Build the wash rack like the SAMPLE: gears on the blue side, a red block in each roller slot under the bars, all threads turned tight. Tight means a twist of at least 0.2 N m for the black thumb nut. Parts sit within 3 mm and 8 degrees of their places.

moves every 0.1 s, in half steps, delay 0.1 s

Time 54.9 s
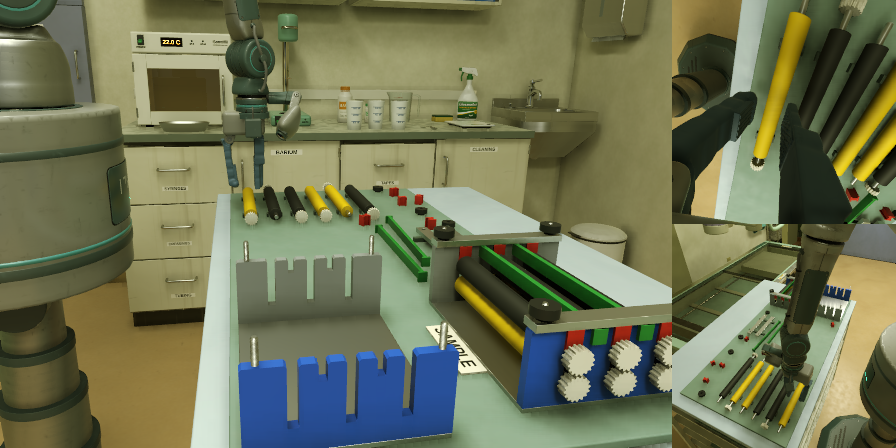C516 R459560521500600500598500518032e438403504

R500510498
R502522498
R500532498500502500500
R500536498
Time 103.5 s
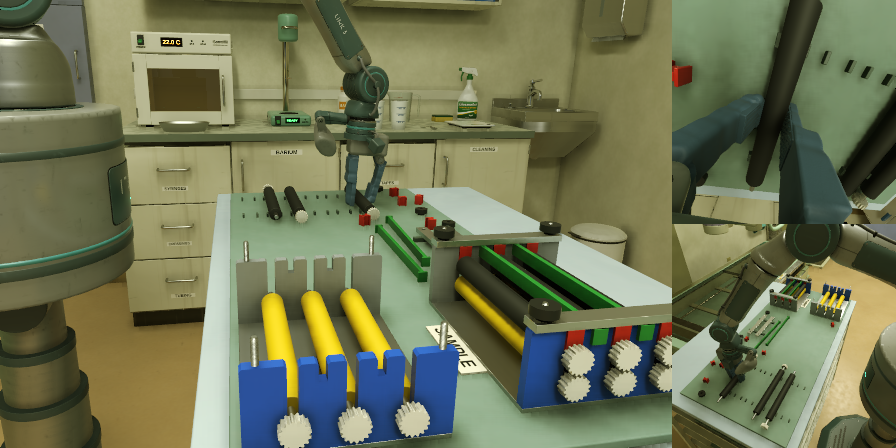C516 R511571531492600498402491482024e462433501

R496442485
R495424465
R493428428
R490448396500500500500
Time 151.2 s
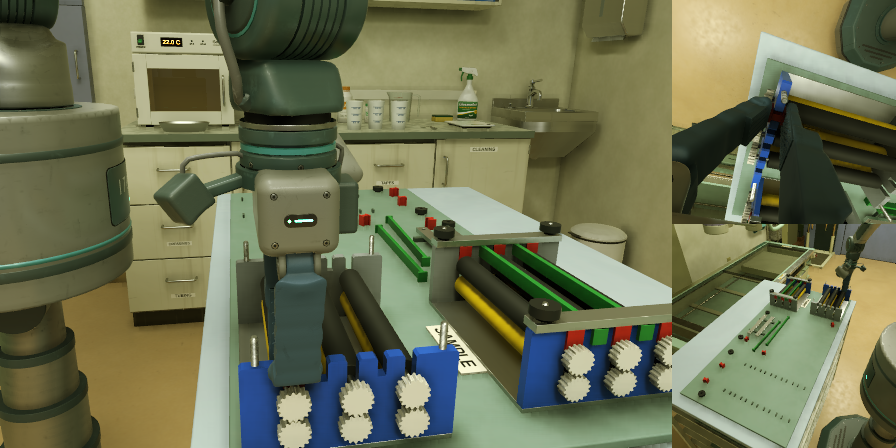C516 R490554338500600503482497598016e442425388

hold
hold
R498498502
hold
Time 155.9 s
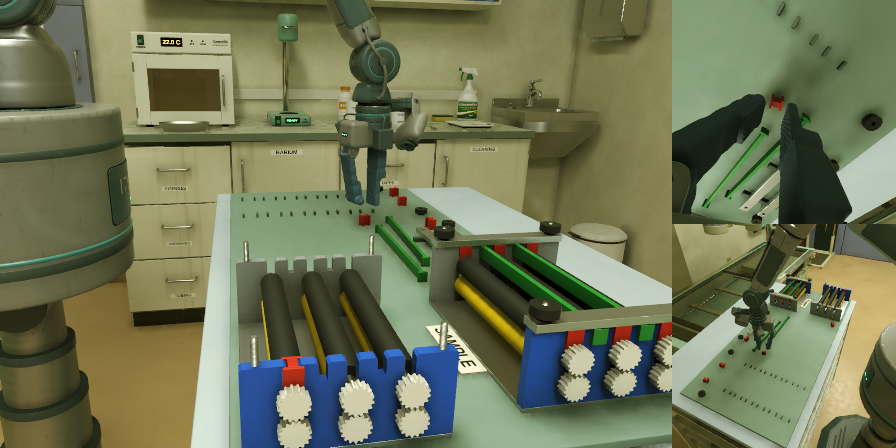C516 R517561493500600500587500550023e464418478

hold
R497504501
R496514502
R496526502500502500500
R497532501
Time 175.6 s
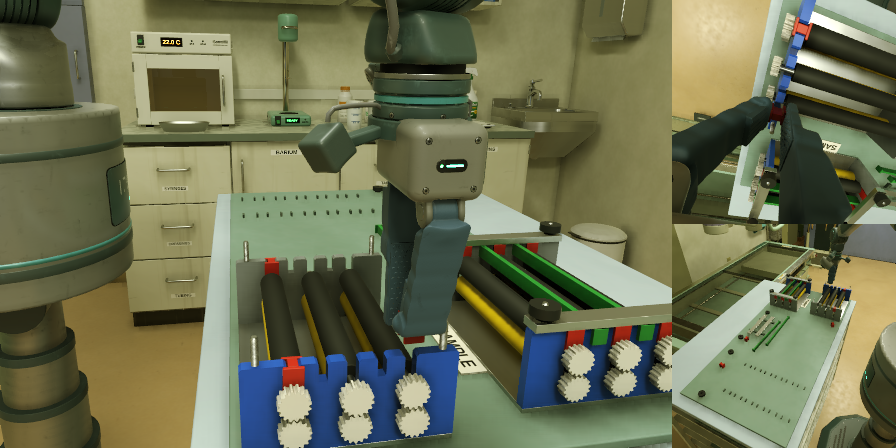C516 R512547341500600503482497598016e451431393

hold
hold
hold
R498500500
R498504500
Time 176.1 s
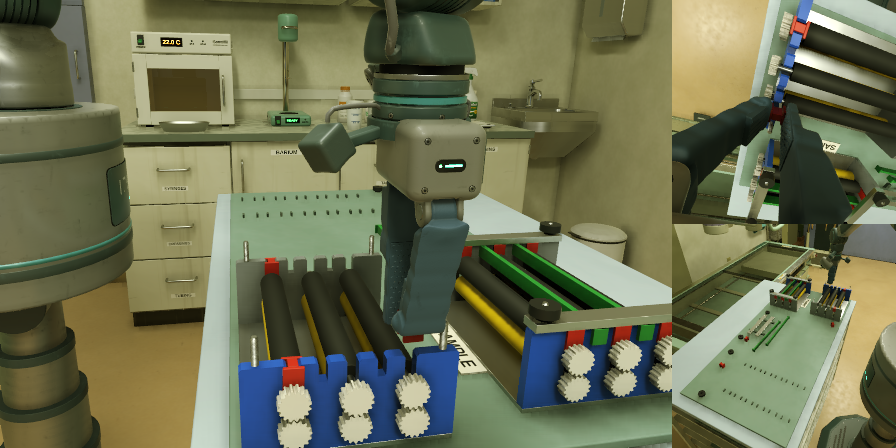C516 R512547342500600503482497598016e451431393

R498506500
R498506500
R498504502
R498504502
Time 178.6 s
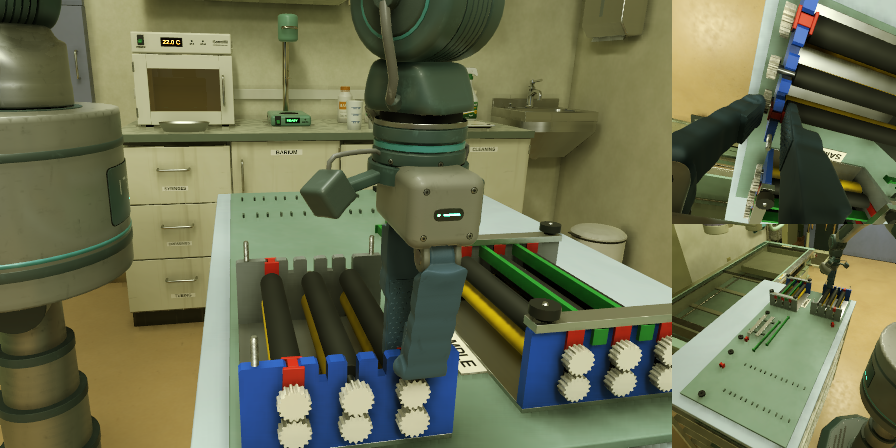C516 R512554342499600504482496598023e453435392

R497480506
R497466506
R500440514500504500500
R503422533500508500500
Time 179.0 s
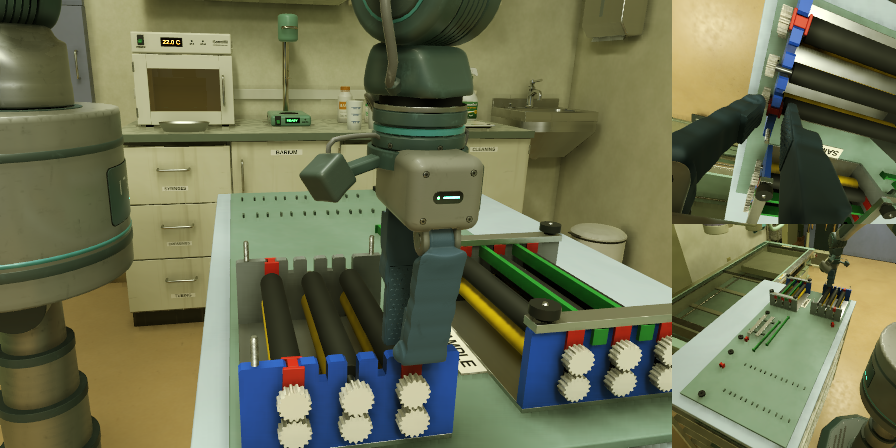C516 R512549343499600504483496598023e451430394

R507432572500518500500
R514458607500526500500
R519484626500530500500
R517500629500532500500
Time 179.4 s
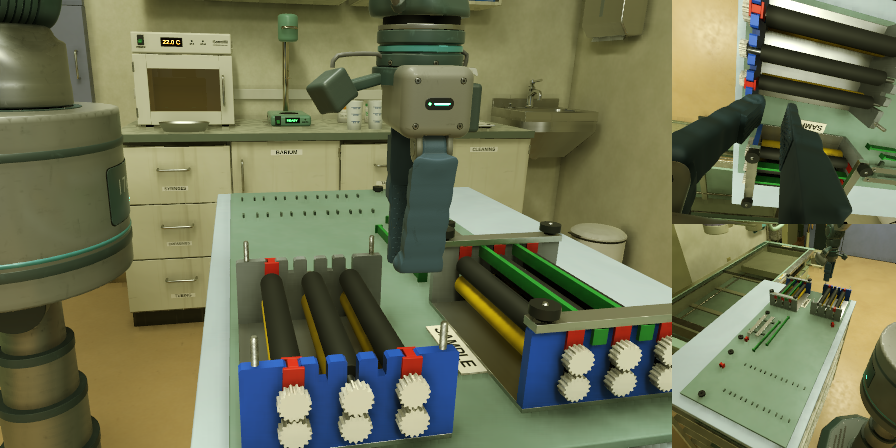C516 R514538356500600503495497600023e451419402

R516506630500532500500
R516506629502530500500
R518504629502530500500
R517506629502530500500
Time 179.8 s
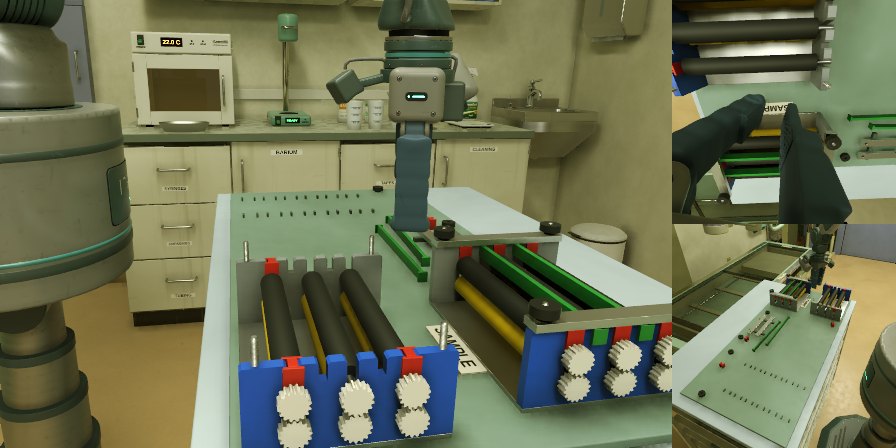C516 R519539384500600502518498598023e454411416

R517506632500530500500
R516506631500532500500
R517504630502532499500
R518504628502530499500
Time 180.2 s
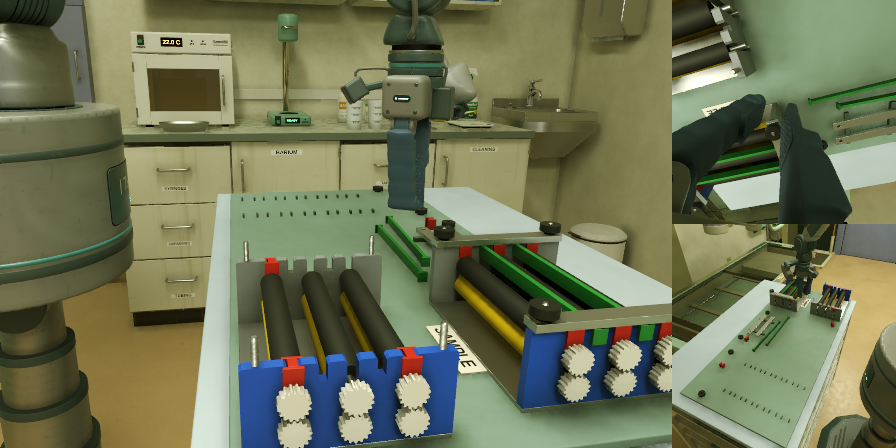C516 R523541415501600501543499590023e458408434

R517506629502530499500
R517506631500532500500
R518506630500532500500
R517504631502530499500
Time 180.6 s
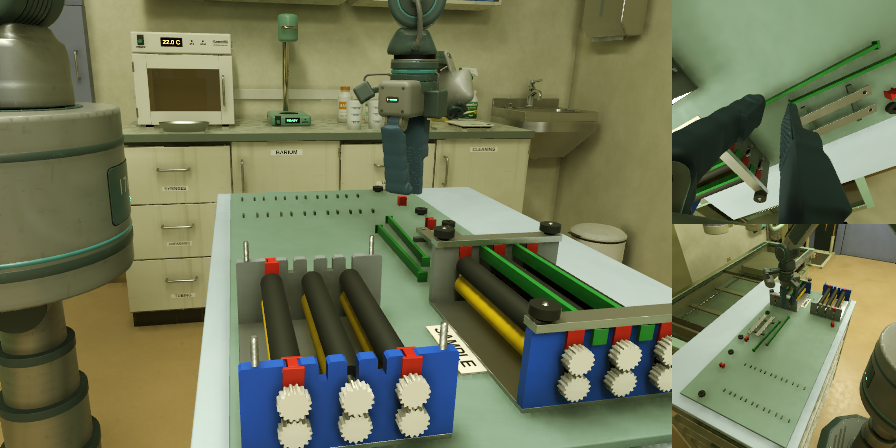C516 R527543439501600501560499580023e461408446

R516504629502530499500
R516506629501530501500
R518506631501532501500
R519506630501532498500
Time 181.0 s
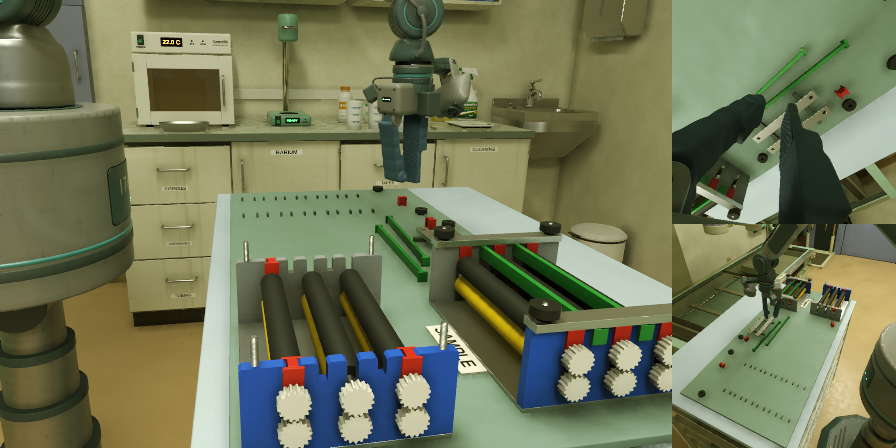C516 R532544470500600500578500562023e464413465

R517506629501530498500
R515506629503530499500
R516504629502530501500
R517506627502532501500
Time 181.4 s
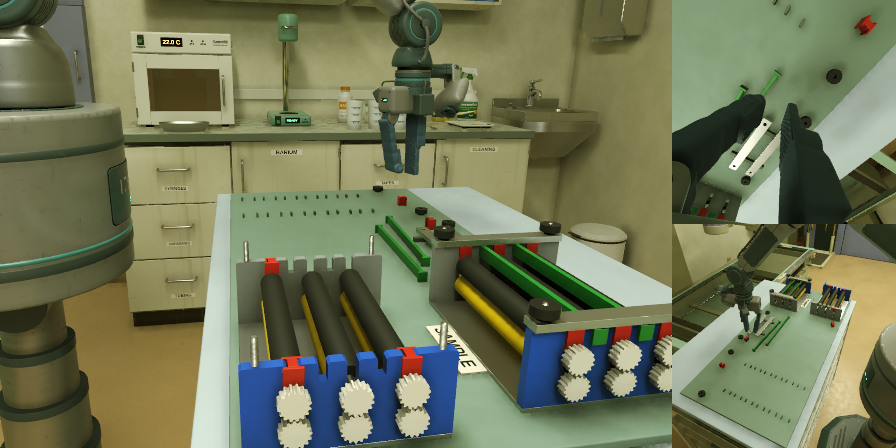C516 R536546498500600500591500543023e465421480

R517512627502532501500
R516522621503530499500
R513542598501526498500
R508558568500520500500
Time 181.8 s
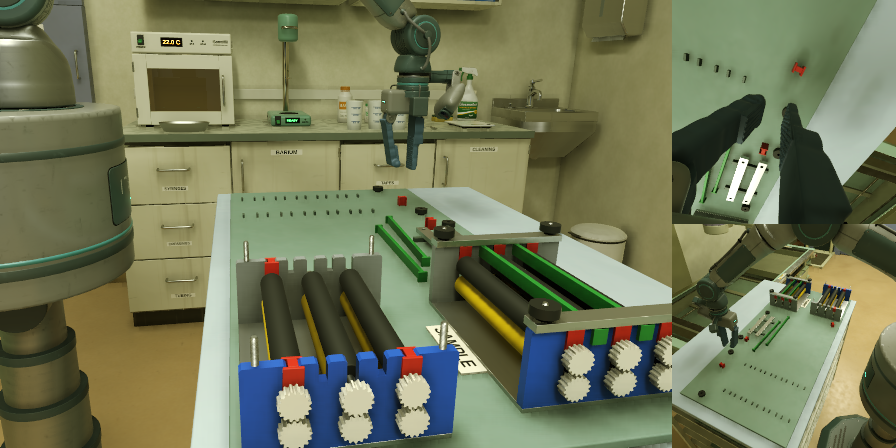C516 R540549522500600500597500523023e466431491

R504552535502512500500
R500536510502506498500
R500514498
R499502496
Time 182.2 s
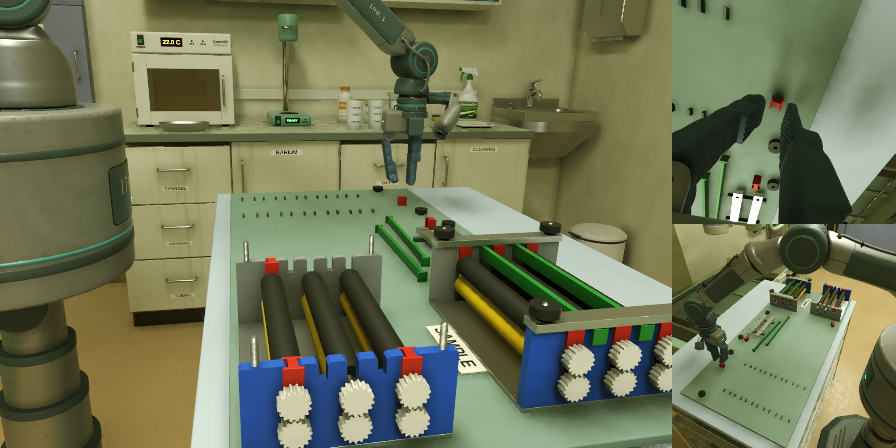C516 R541560532500600499599500513023e468443497

hold
R498498498
R498498498
hold
R499498496
R499498494
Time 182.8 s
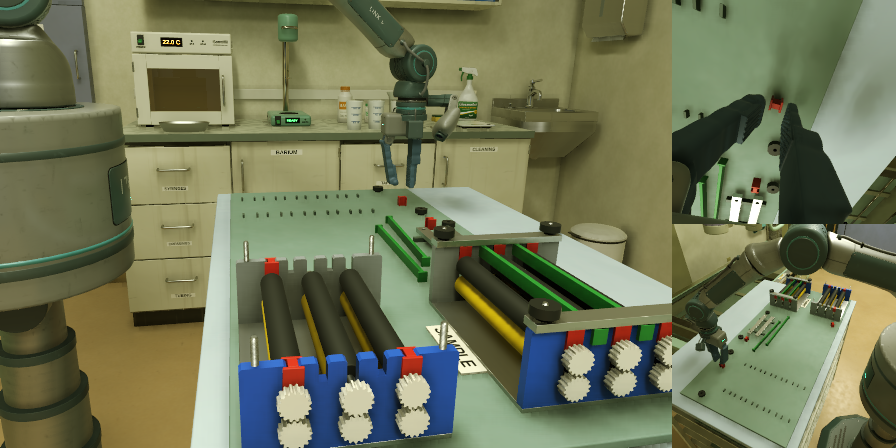C516 R541561532500600500599500513023e469443497

hold
R497496496
hold
hold
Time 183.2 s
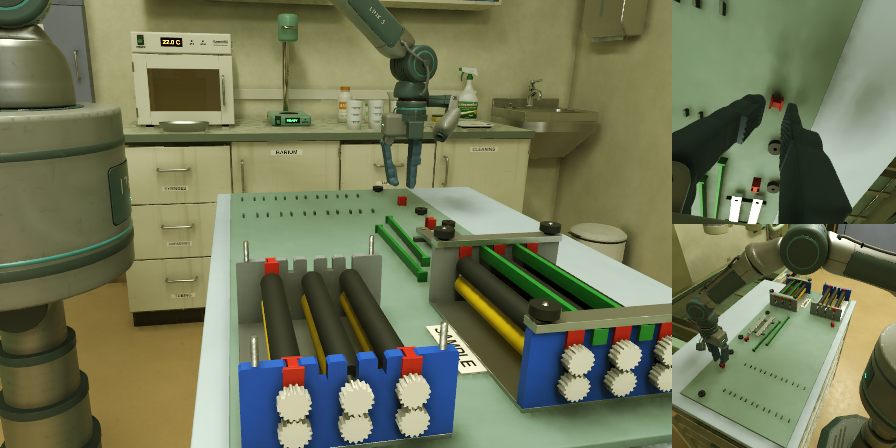C516 R541561531500600500599500513023e469443497

R498504498
R500514498
R500526498
R498534498
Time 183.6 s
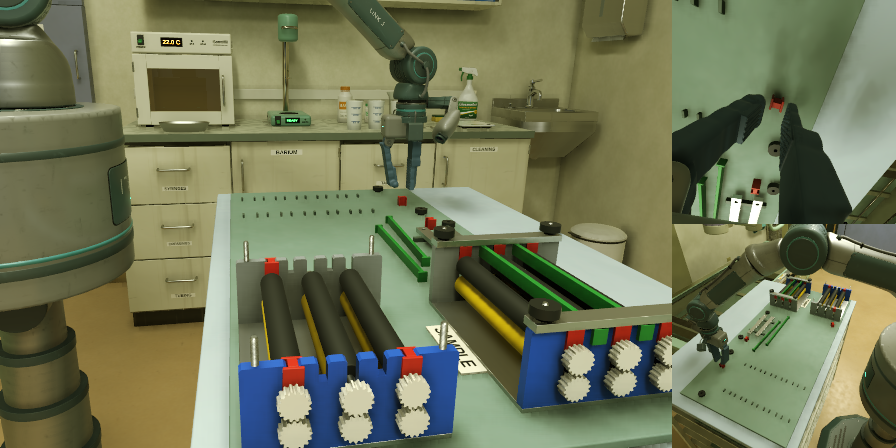C516 R541563531500600500599500513023e469444497

R498528498
R496520498
R496508499
hold
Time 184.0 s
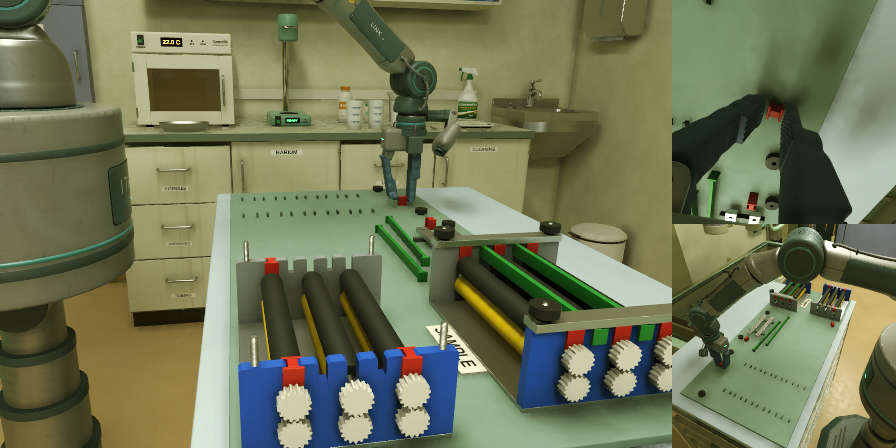C516 R541569531500600499599500513023e470449498

R496498498
R496498498500500500489
hold
R498496498
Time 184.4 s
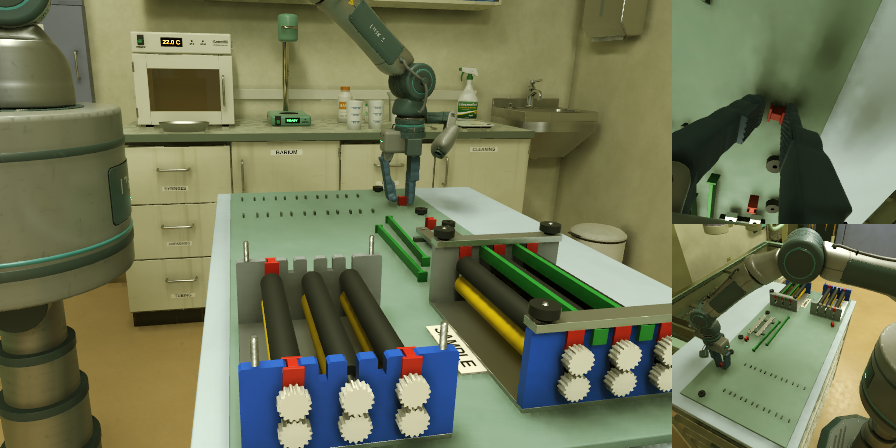C516 R541570531500600499599500513021e470449498

hold
R498496498502500500493
hold
R498496498500500500504
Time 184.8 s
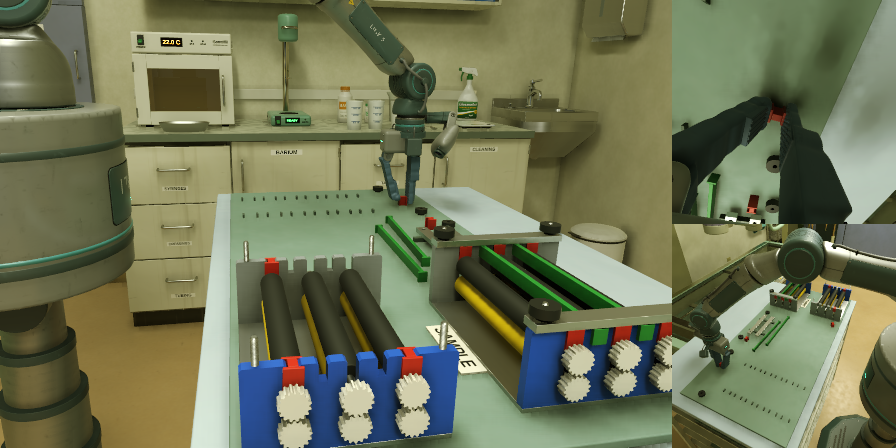C516 R541570531500600500599500513016e470449498

hold
hold
hold
hold
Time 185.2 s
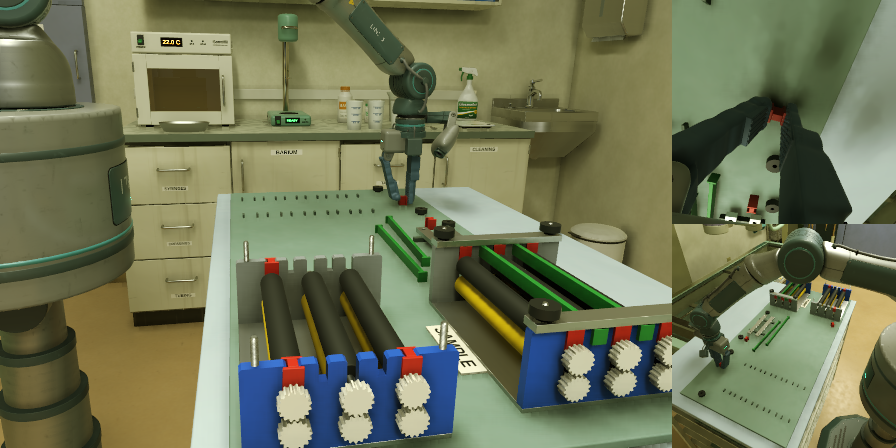C516 R541570531500600500599500513016e470449498

hold
hold
R496486498
R497470494
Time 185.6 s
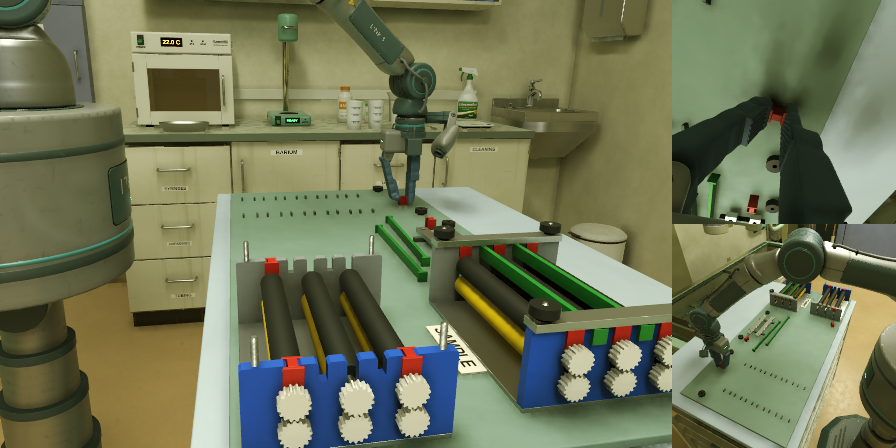C516 R541570531500600500599500513016e470449498

R491452475500506500500
R484442448500514500500
R477446417500524500500
R472458394500532500500
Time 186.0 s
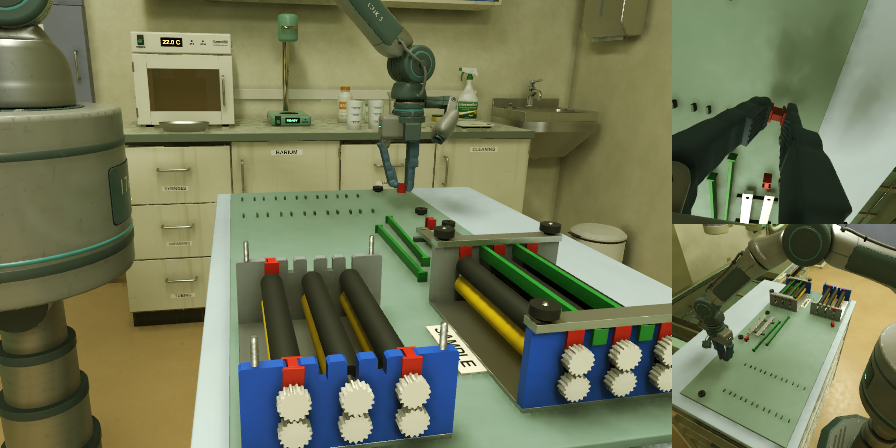C516 R539560524501600500600499506016e469439494

R469470381500536500500
R467476379500536500500
R466478379498536500500
R468476380498538500500
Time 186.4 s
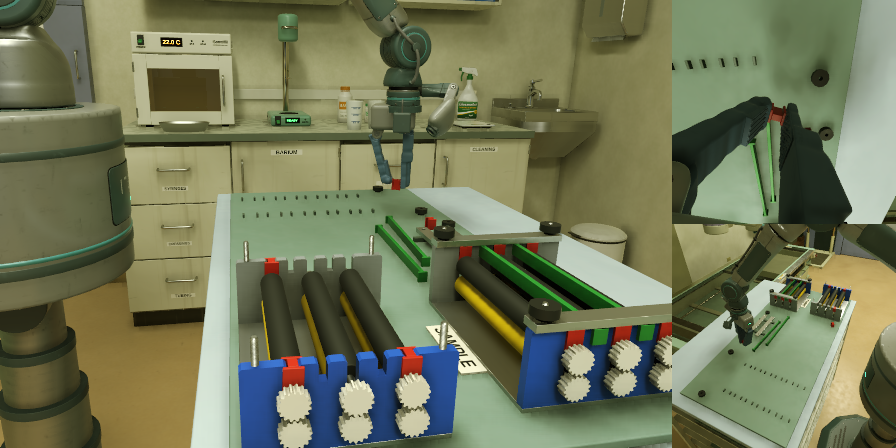C516 R532554499501600501598499480016e466423482

R468476380498538500500
R466476379498536501500
R467476379498536501500
R468476380498536501500
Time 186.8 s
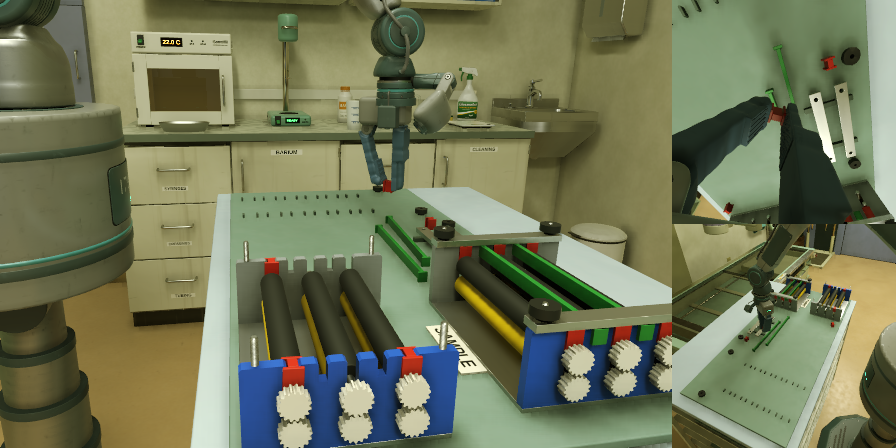C516 R525549473501600500589499454016e463412467

R467476380497536499500
R468476382497536499500
R466476382498538501500
R468478381499538501500
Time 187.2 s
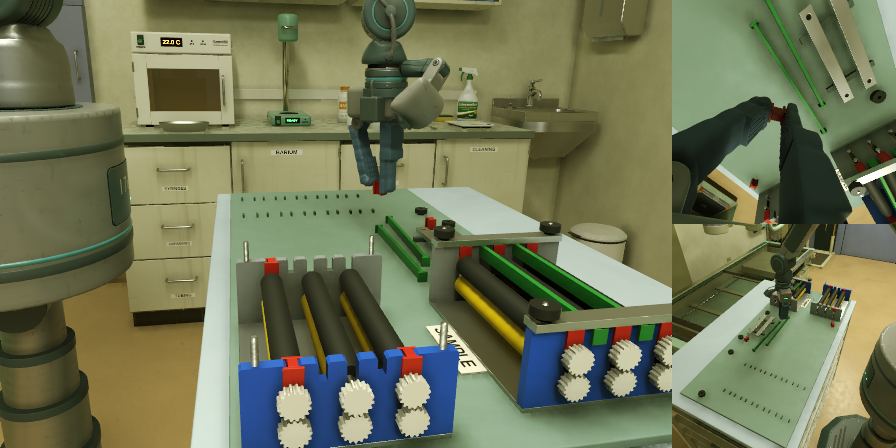C516 R518545448502600499573498431016e459405453

R467478382499536499500
R467476381498536499500
R465476381497536500500
R467476383497536501500
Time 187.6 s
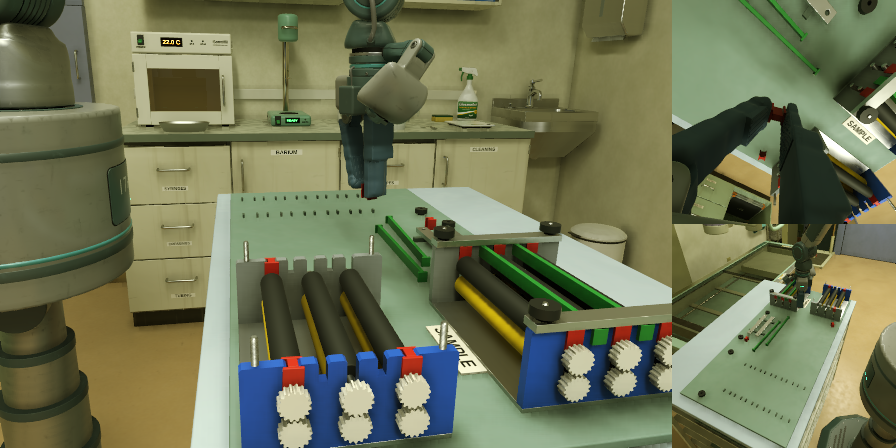C516 R511540422502600499551498414016e453401439

R467482383497536501500
R468492387497536501500
R473520407497530501500
R482542434498524499500
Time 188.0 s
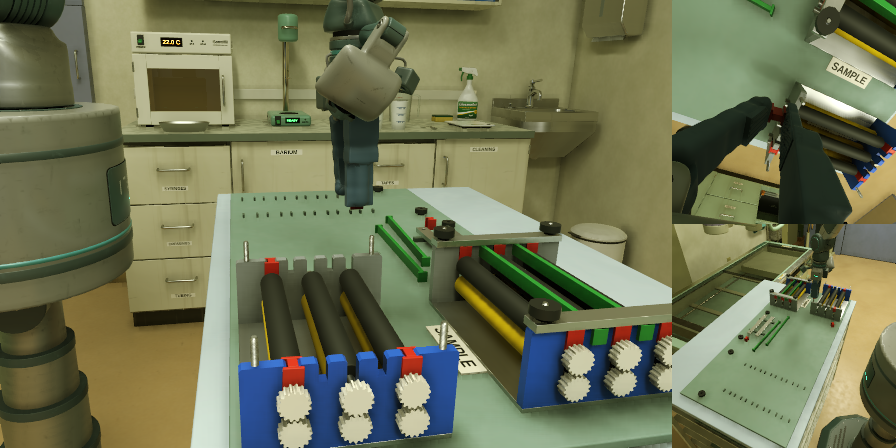C516 R505538397501600498527498404016e448400426

R491544467496514499500
R496532489498506500500
R496516501
hold
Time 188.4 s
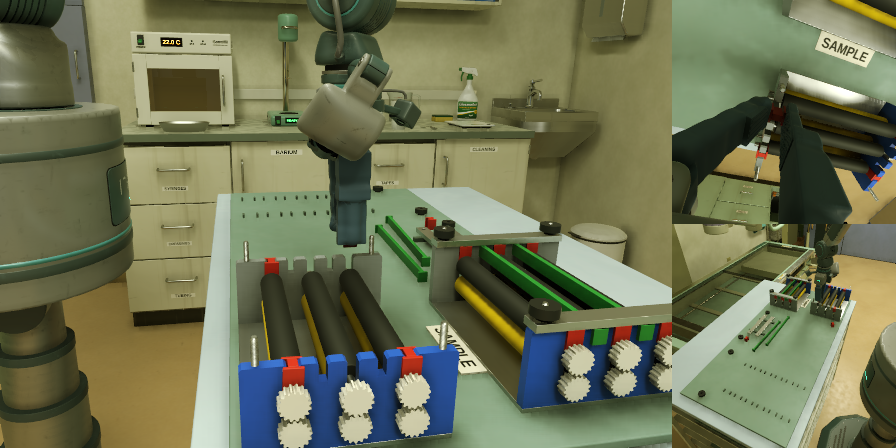C516 R503547391500600497518497402016e451406419

R498496502
hold
hold
hold
R497498504
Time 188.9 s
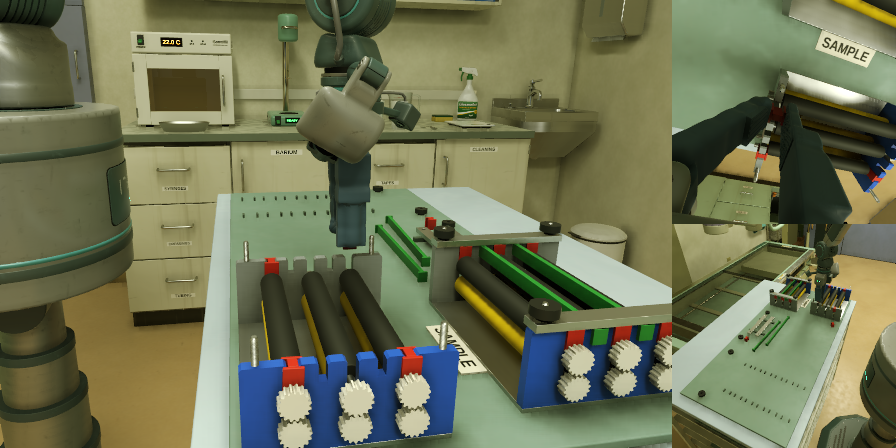C516 R503547391501600497518497402016e451406419

R497496506
R497496506
hold
hold
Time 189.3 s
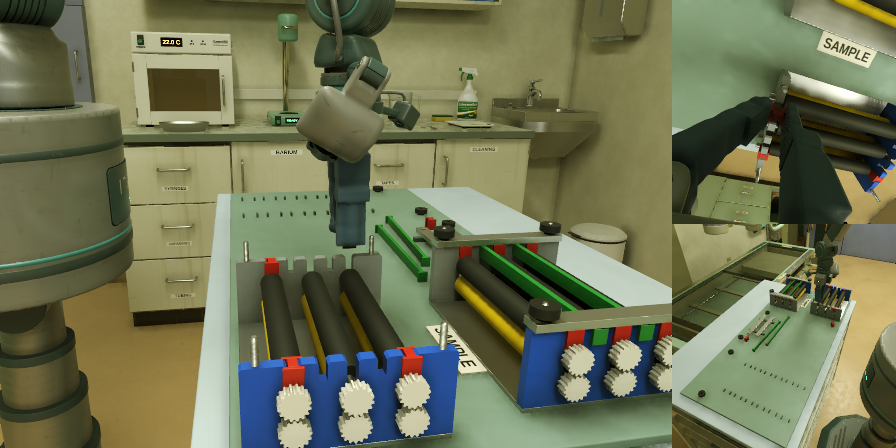C516 R503547391501600497518497402016e451406419

hold
R498500500498500500500
R498502500
R500504502
R500504502
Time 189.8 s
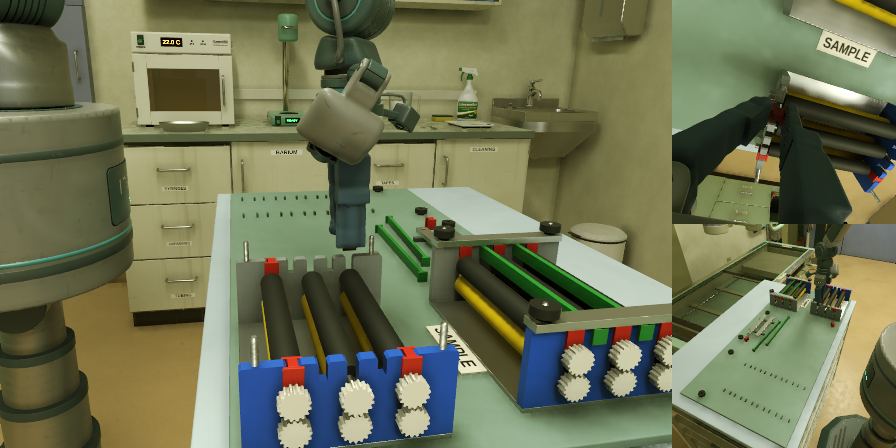C516 R503548391501600496518496402016e451406419

R498504502
R498504502
R498506502
R498506502
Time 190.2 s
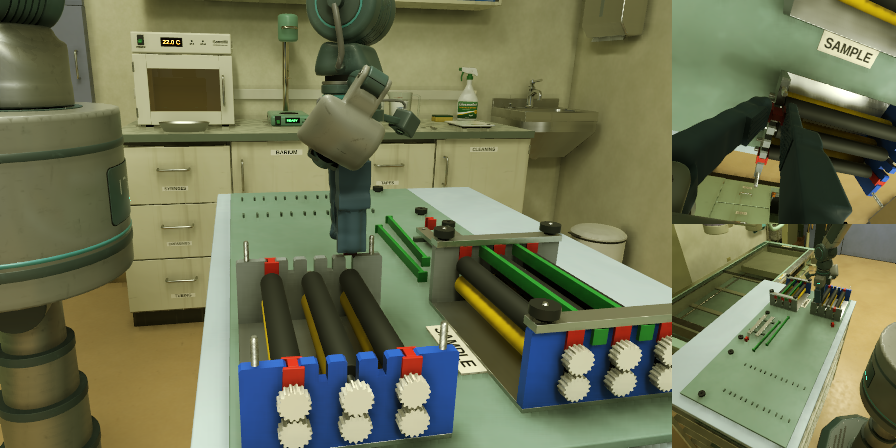C516 R503549391501600496518496402016e452407419

R498508502
R498508502
R498508502
R498508502
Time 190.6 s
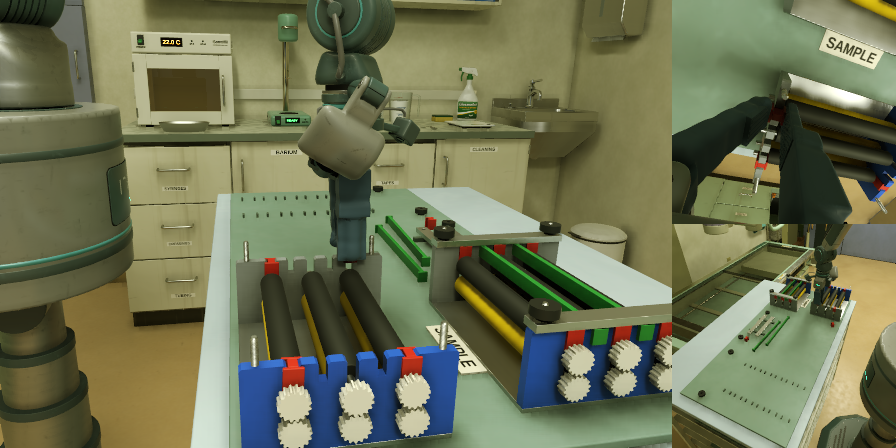C516 R503552391501600496518496402016e453409419

R498508502
R498508502
R498504502
R498500502
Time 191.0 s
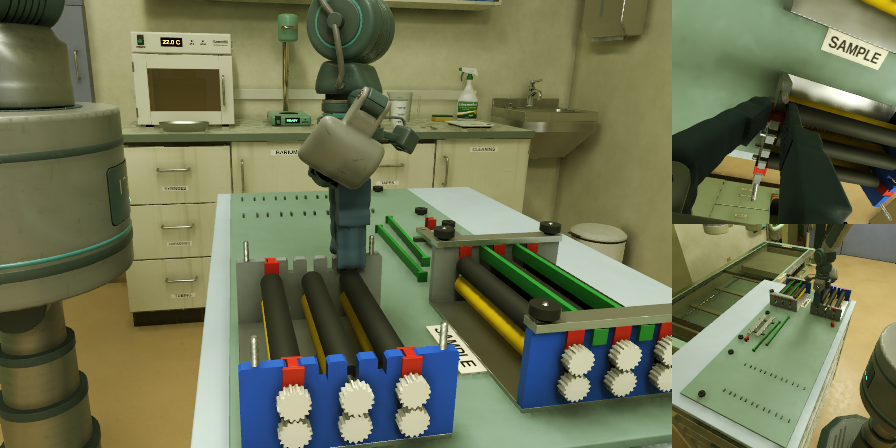C516 R503554391501600496518496402016e454410418

hold
hold
R498496502498500500510
R498496500498500500507
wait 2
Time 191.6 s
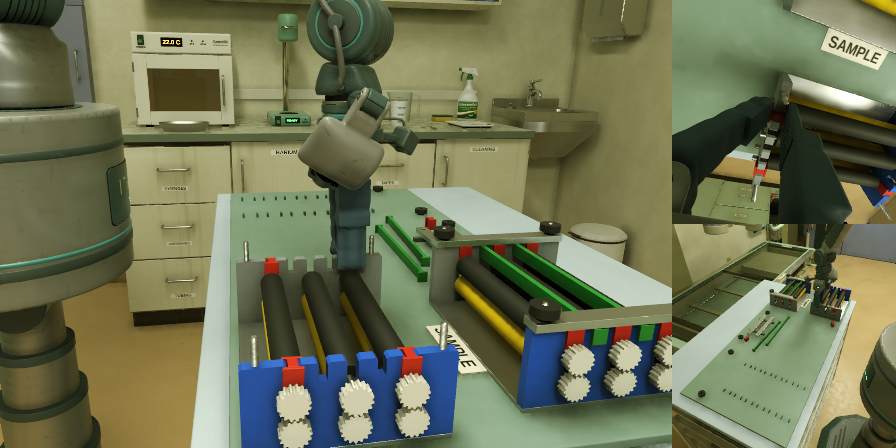C516 R503554391501600495518495402019e454410418

hold
hold
hold
hold
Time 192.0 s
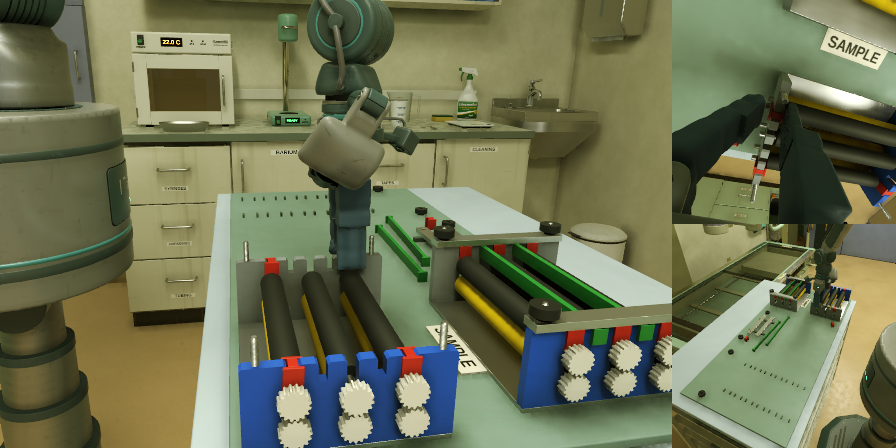C516 R503554391501600496518495402023e454410418

R498498502
hold
hold
hold
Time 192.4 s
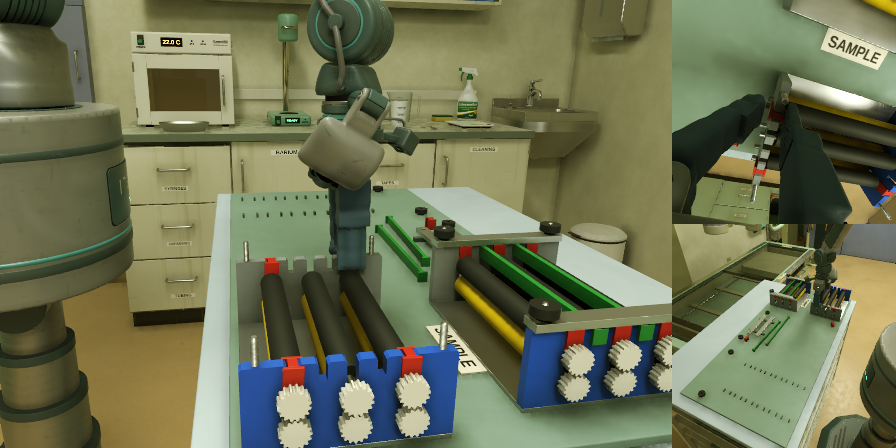C516 R503554391501600496518496402023e454410418

hold
hold
hold
hold
